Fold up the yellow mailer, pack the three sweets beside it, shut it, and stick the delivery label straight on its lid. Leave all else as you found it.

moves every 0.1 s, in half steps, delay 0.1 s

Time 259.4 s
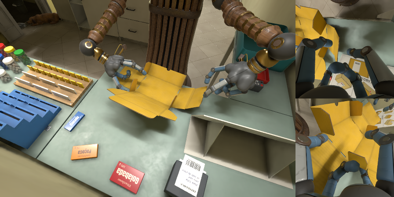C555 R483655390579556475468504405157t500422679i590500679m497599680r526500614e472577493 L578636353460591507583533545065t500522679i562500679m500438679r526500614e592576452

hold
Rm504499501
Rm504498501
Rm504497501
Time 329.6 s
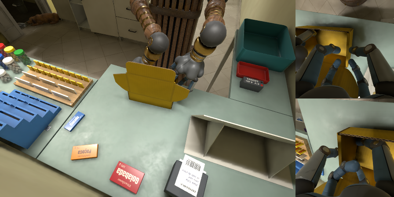C555 R482654381459591503546524415050t500481679i559500682m500551685r526500614e482574478 L535639367472596503583522552042t500531679i531500678m500470678r469500679e589578463

L499526498500502500500t500495500i496500501m500504501r505500500
L501554496500506500500
L502552499t500494500i495500500m500505500r505500500
L501532502t500494500i494500500m500506500r506500500
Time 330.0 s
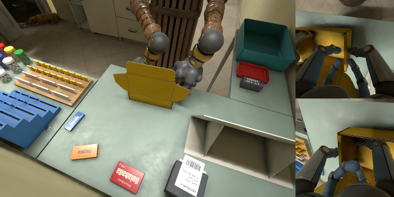C555 R482654381459591503546524415050t500481679i559500682m500551685r526500614e482574478 L535647367472596504584522549035t500527679i528500680m500472680r472500679e589578462

L501512502t500495500i494500500m500506500r506500500
R499500503 L501502502t500494500i494500500m500506500r506500500
Lt500494499i494500499m500506499r506500499
Lt500499499i494500499m500506499r506500499
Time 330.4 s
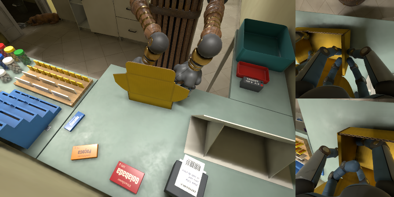C555 R482654381459591503546524415050t500481679i559500682m500551685r526500614e482574478 L535650366472596504584522549023t500521680i522500679m500479679r478500679e589578462

Rt500495500i489500498m500495498 Li494500499m500501499r506500499
Rt500492500i492500501m500487498 Lt500496498i495500498m500505498r504500498
Rt500492499 Lt500489495i488500493m499513493r511500493
Rt500492499i499498502m499492499 Lt500487494i484501490m499517490r515500490
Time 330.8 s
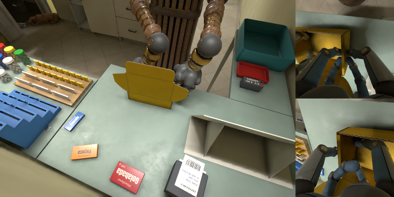C555 R482654381459591504546524415050t500476679i554501682m501545684r526500614e482574478 L535650366472596504584522549019t500519678i519499680m501480679r482500679e589578462

Rt500499500i501497501m497498500 Lt500489494i482501489m499519489r515499491
Rt500504501i502497501m496502501 Lt500489494i481502488m498521487r514498492
Rt500506501i502496501m495504501 Lt500488493i479503487m497523486r514496492
hold
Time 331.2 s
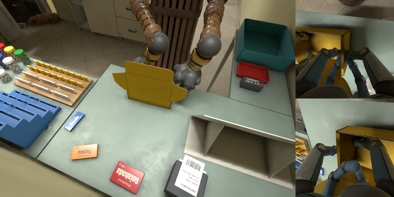C555 R482654381459591504546524414049t500474679i555500683m500543684r526500614e482574477 L535650366472596504584522549014t500515677i517497678m502482678r487502675e589578462

Lt500489494r513495493
Rt500504499i500497500m498499500 Li479504487
Rt500506498i499497500m499496499
Rt500507498m500495499 Li479505487r512494493
Rt500507497
R499502503499502503500i498497500m500494499 Lr512493493
R497502505496508501500t500506496
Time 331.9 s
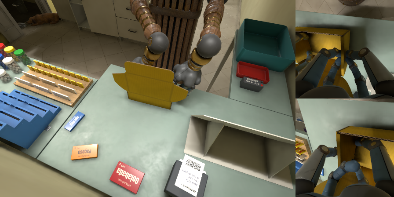C555 R482654381460591504546524414048t500478679i556500684m498546685r526500614e482574478 L535650366473596504584522549013t500515677i517497678m502482678r487502676e589578462

R496504508492516502500 Lt501489493r512492493
R496504508492522502500t500499500 Lt501493496i486506491m496517490r505491497
R497504509493524504500t500498501i498500500m496494499 Lt501491495i483506490m496519489r507491496
R495506510493524504500t500497502i498500500m495494499 Lt501490494i481506488m496522487r509491495
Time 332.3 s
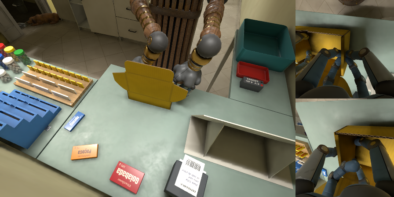C555 R482654381460592503538519409048t500478678i555497684m503546685r526500614e482574479 L535650366473596504584522549013t500515677i517497678m503482678r487502676e589578462

R495506510490524503500 Lt501489493i479506487m496524485r511491494
R493506511490526503500t500502499 Lt501489493m495524485
R493506511493524504500t500506497 L501496504t501489494r511490494
R494506508495518504500 Lt501489494m494525485r510490494
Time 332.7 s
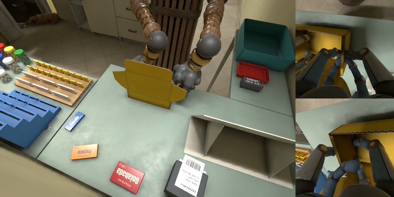C555 R482654383460592502523512404051t500474681i553497684m510545684r526500614e482575481 L535650366473596504584522549013t500514677i517497678m503481678r487501676e589578462

hold
Lt501489494i479507487m494524485
Rt500506498 Lt501489493m494525484
Rt500507498i493503498m489495498 Lt501489493
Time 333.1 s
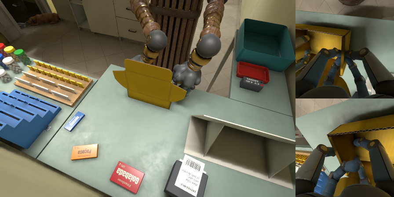C555 R481654383461592502519510402049t500476679i553497684m512544684r526500614e482575482 L535650366473596504584522549013t500514677i517497678m503481679r487501676e589578462

Rt500508497i494503501m489493501 Lt502489493
Rt500509497i494502502 Lt502489494m493525484
Ri494501502 Lt502489494
Rt500509496i494500501 Lt502489494
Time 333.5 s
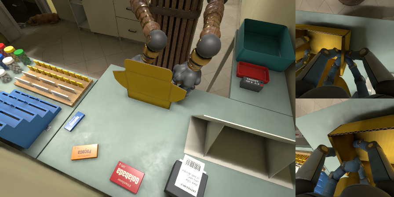C555 R481654383461592501519509402048t500477680i548500685m513545685r526500614e482575482 L535650366473596504584522549013t500514677i517497678m503481679r487501676e589578462

Rt500509495i494500501 Lt502489493
R495506504504506505500t500509494i494500501 Lt502489493
Lt502489493
Lt502489493
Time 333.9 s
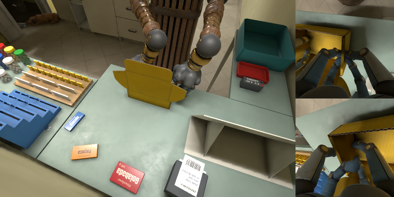C555 R481654383461592501519509402047t500478678i545501687m513545685r526500614e482575483 L535650366473596504584522549013t500514677i517497678m503481679r487501676e589578462

R496506501 Lt502489493i479508487m492525484
Lt502489493
Lt502489493
Lt502489493
Rt500499502i503499499m489499499 Lt503489493
Rt500498502i485499496m489487498 Lt503489493m492526483
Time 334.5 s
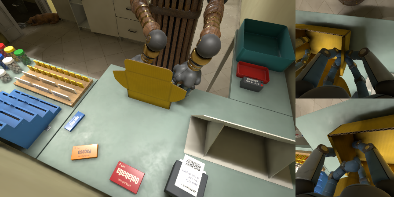C555 R481654383461592501519509402047t500479678i544501687m513545685r526500614e482575482 L535650366473596504584522549014t500514677i517498678m503481679r487501676e589578462

Rt500499502 Lt503489493
Rm490487498 Lt503489493m491526483
Rt500505499i489500497 Lt503489493
Rt500509496i493499498m491490497 Lt503489493
